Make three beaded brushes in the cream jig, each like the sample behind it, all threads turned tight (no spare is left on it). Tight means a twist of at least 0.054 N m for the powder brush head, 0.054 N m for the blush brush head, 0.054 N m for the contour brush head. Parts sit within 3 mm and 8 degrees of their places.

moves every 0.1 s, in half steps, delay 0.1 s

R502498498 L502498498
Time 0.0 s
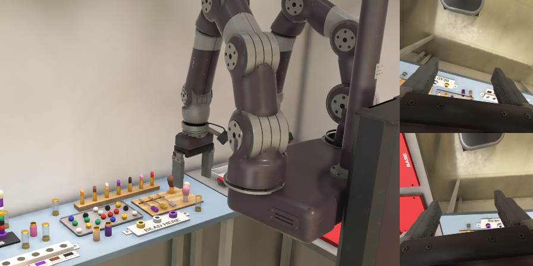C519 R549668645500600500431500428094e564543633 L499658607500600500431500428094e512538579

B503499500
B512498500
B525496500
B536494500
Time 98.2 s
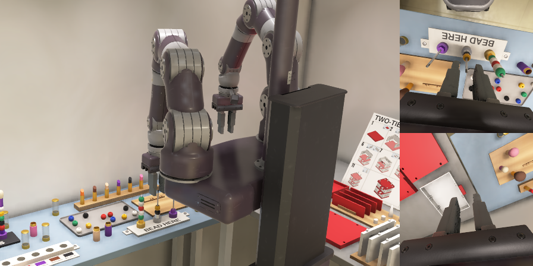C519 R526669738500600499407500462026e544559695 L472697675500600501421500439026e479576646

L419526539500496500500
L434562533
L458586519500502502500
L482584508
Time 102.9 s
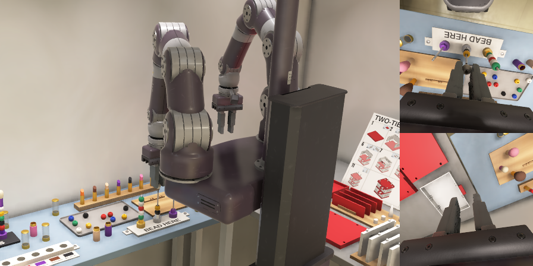C519 R526669738500600499407500462026e544559694 L473693674500600500421500439016e481572644

L500532498
L500544498
L500552498
L500544498
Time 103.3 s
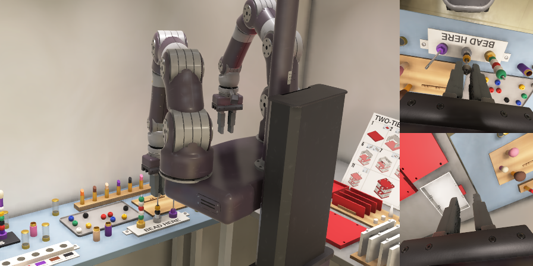C519 R526669738500600499407500462026e544559694 L473702674500600500421500439016e480578647

L500528498
L500512496
hold
hold
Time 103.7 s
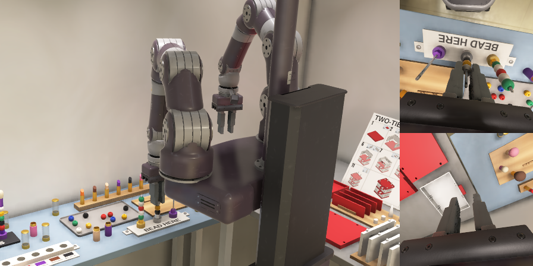C519 R526669738500600499407500462026e544559694 L473707674500600500421500439016e479584650

hold
L500498498500500500510
hold
hold
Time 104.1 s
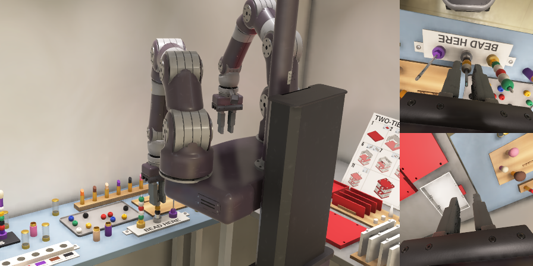C519 R526669738500600499407500462026e544559694 L473707674500600500421500439026e479584650

hold
L500496498
L500484498500504500500
L498468498500508500500
L496442498500512500500
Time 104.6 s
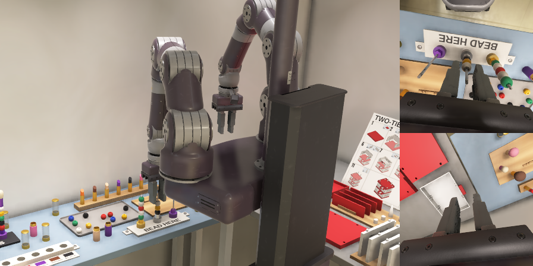C519 R526669738500600499407500462026e544559694 L473704675500600500419500441026e479581649

L486424500498518500500
L452442507498524500500
L418476515500528500500
L400500519500530500500
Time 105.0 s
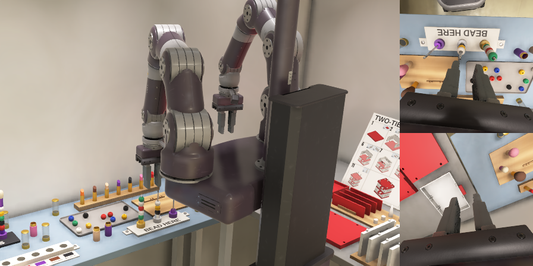C519 R527668737500600499407500462026e544559695 L464693676500600500411500455026e475575644

L396508519500532500500
L404518519500534502500
L416528515500534502500
L434544511502536502500
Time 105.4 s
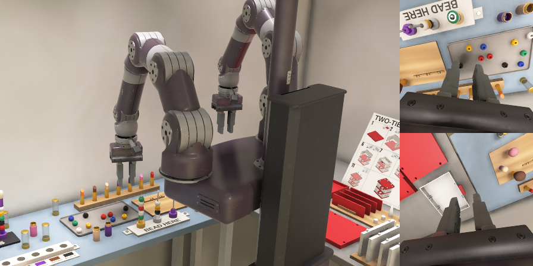C519 R526669738500600499407500462026e544559695 L446696680500600499403500475026e465580645

L450556509502536502500
L468568506502534502500
L482572502502532502500
L492560500502526500500
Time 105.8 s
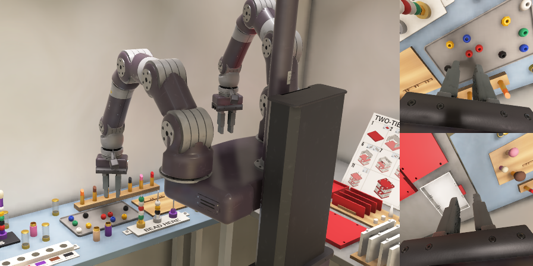C519 R526669738500600499407500462026e544559694 L436709682500600499400500500026e458592648

L498540498500516500500
L500520498500508502500
hold
hold
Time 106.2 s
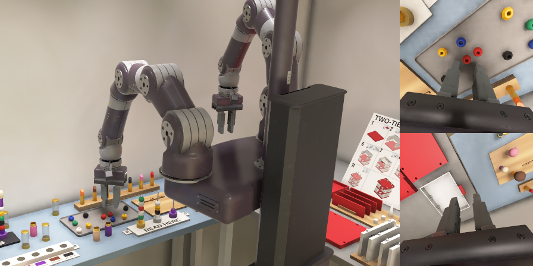C519 R526669738500600499407500462026e544559694 L436717682500600499401500511026e456601650

hold
L500504496502506500500
L502510494502514500500
L502518494502518500500
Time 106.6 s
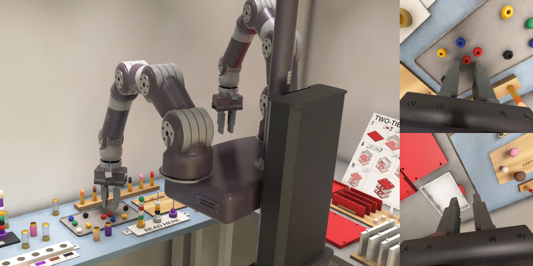C519 R526669738500600499407500462026e544559694 L436717682500600500401500514026e456601650

L502526496502518500500
L500526496
L500520498500504500500
L500512498
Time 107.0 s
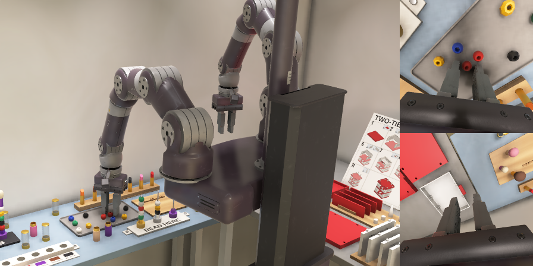C519 R526669738500600499407500462026e544559694 L436723682500600501403500523026e456605650

hold
hold
L502498498500500500487
hold
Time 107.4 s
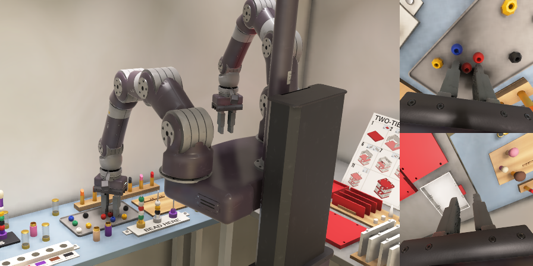C519 R526669738500600499407500462026e544559694 L436724682500600500403500524026e455606650

L500498498
L500498498500500500494
L500496498500498500500
L500484498500496500494
L500464496500494500500
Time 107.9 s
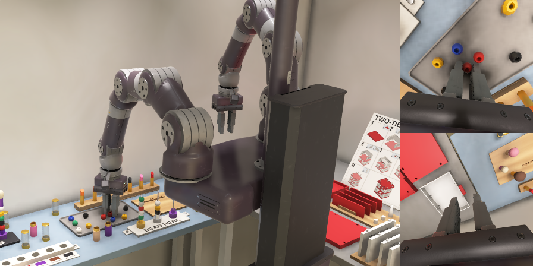C519 R526669738500600499407500462026e544559694 L436723682500600500403500523016e456605650

L500434496500492500500
L502408496500488500500
L508396496500484498500
L520394494500480498500
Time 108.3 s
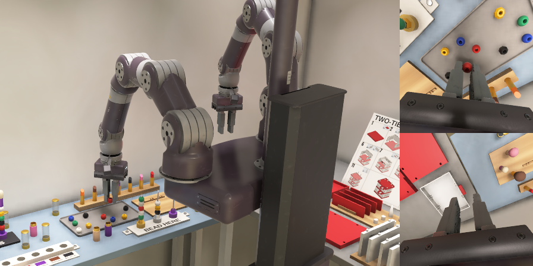C519 R526669738500600499407500462026e544559694 L436708682499600501401499516016e457595648

L546410491498478498500
L574428485498478500500
L594458481498480500500
L604482481500484498500
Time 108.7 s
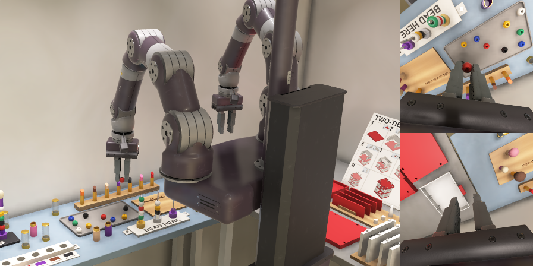C519 R526669738500600499407500462026e544559694 L447691680499600501400499500016e465578643

L608496481500486498500
L600500483500488498500
L576500485500492498500
L552500489500496498500
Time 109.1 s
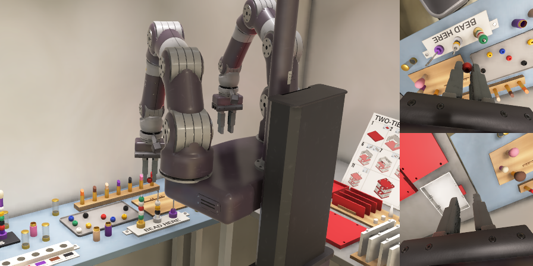C519 R526669738500600499407500462026e544559695 L469690676499600501400499491016e477572643

L526500492
hold
hold
hold
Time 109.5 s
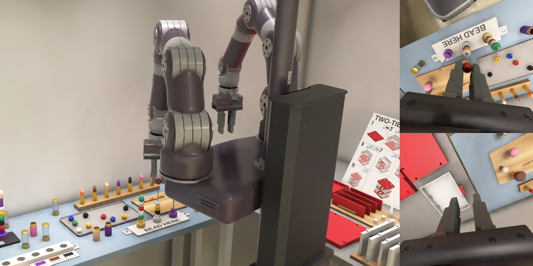C519 R526669738500600499407500462026e544559695 L473690676500600501401500489016e481571643

L500510498
L500522500
L500528500
L500528498
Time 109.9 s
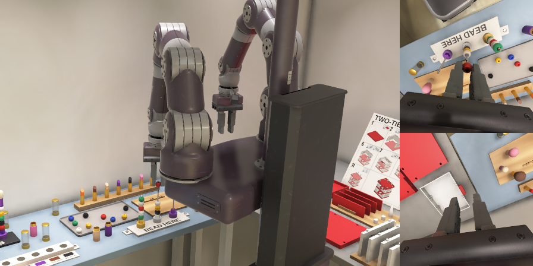C519 R526669738500600499407500462026e544559694 L473693676500600501401500489016e481573644

L500534496
L500540496500498500500
L500538498
L500530498
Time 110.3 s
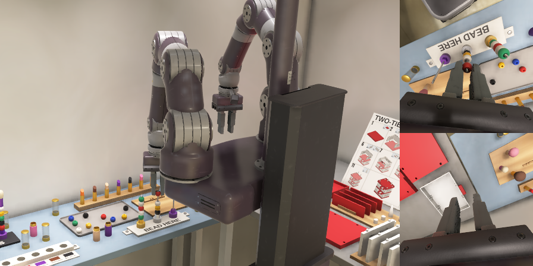C519 R526669738500600499407500462026e544559694 L473702676500600500401500489016e480580648

L500516498
L500504498
hold
hold
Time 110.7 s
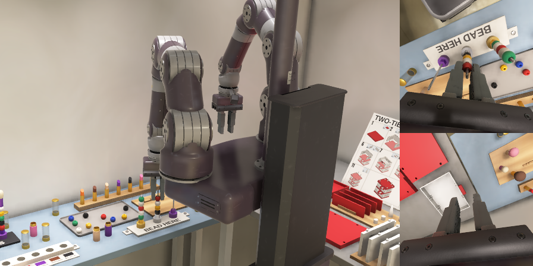C519 R526669738500600499407500462026e544559694 L473705676500600500401500489016e480582649

L500498496500500500510
hold
hold
hold
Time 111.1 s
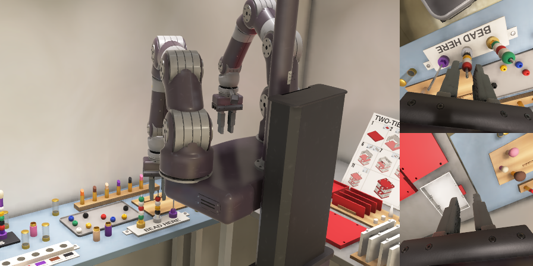C519 R526669738500600499407500462026e544559694 L473705676500600500401500489026e480582649

L500490498
L500476498500502500500
L492454498
L480430498500498500500
L456430497500492500500
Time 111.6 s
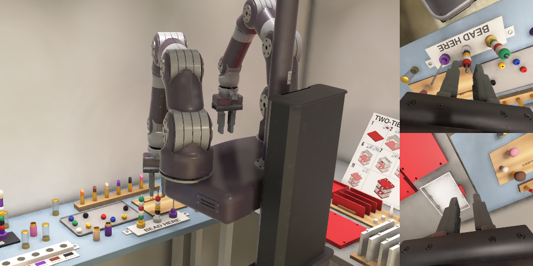C519 R526669738500600499407500462026e544559694 L473700676500600500401500489026e480578647

L426456497498486500500
L404486499498482500500
L394504501500480500500
L392512501500480500500
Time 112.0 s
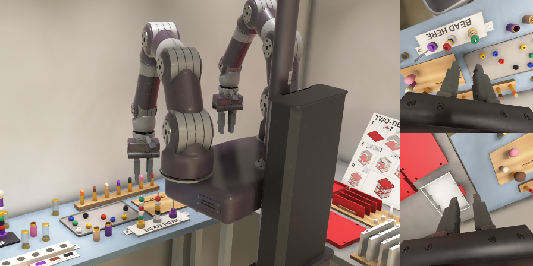C519 R526669737500600499407500462026e544559695 L459690676500600500402500481026e472573642

L394514499500480502500
L394514497500482502500
L394514497500484502500
L400528499500488502500
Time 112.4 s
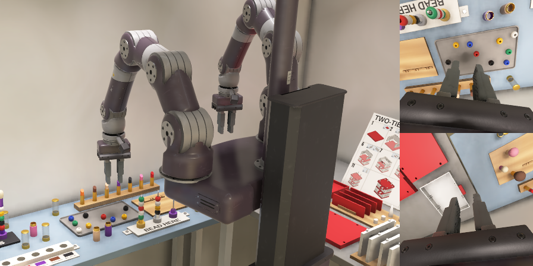C519 R526669738500600499407500462026e544559694 L436693677501600500406501467026e459579641

L412550501500492502500
L438572499
L466588498502500502500
L488582498502504502500
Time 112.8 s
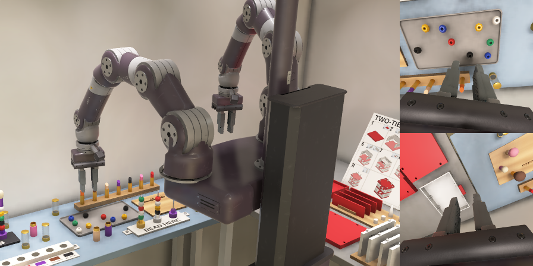C519 R526669738500600499407500462026e544559694 L418703677501600499408501461026e448593642

L498560498
L502534498
L502514498
hold
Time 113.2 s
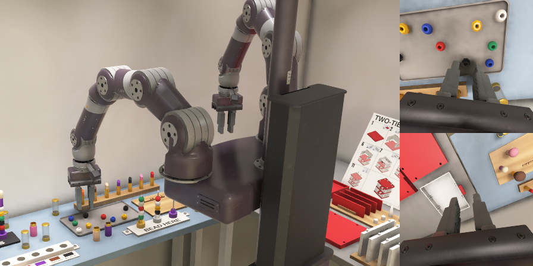C519 R526669738500600499407500462026e544559694 L416716677501600500407501463026e445604643

hold
hold
L502504500500492502500
L502510500500486502500
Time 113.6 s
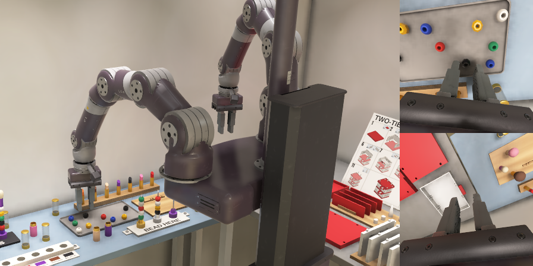C519 R526669738500600499407500462026e544559694 L416717677500600500408500462026e445604643

L502520500500482500500
L500526498502482500500
L500528498502488500500
L500522498
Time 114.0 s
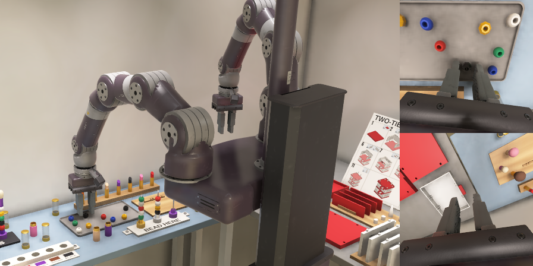C519 R526669738500600499407500462026e544559694 L417722677500600500413500451026e445608644

L500512498
hold
hold
L502498498500500500486
hold
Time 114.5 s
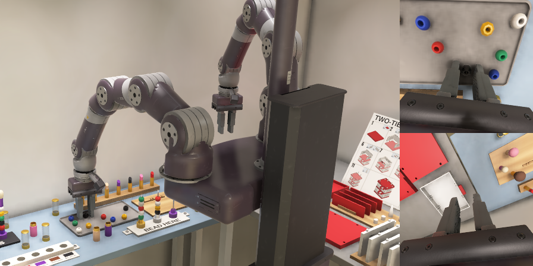C519 R526669738500600499407500462026e544559694 L416724677500600501413500450026e445611644

hold
hold
L500496498
L500484498500500500493
L500466498500498500504
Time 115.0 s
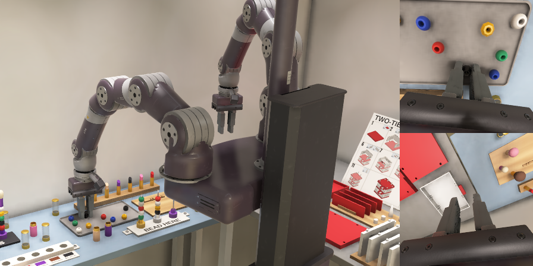C519 R526669738500600499407500462026e544559694 L417724677500600500413500450016e445611644

L502436498500496500500
L504414496500494500500
L508400496500494500500
L516398496498494500500
